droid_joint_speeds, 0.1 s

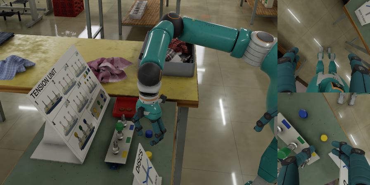R joints 112 82 -88 98 100 -79 -61, 530 -322 101, 0 -1 -100, -18 98 -1, 43, tips 0 -31 145, 12 29 146, -12 29 146. L joints 133 56 -71 104 -65 99 -9, 435 63 284, 0 0 -100, 0 -100 0, 126, tips 0 75 145, 12 -74 147, -12 -74 147. Torso joints 384. Camera 1033 243 734, -54 -66 -52, -77 63 0

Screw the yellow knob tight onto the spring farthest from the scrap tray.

[-0.16, -0.05, -0.03, 0.06, -0.11, 0.17, 0.09, 0.65, 0.000, 0.000, 0.000, 0.000, 0.000, 0.000, 0.000, 0.000, 0.000, 0.00, 0.00, 0.00, 0.00, 0.00, 0.00, 0.00, 0.00, 0.000, 0.000, 0.000, 0.000, 0.000, 0.000, 0.000, 0.000, 0.000, 0.000]
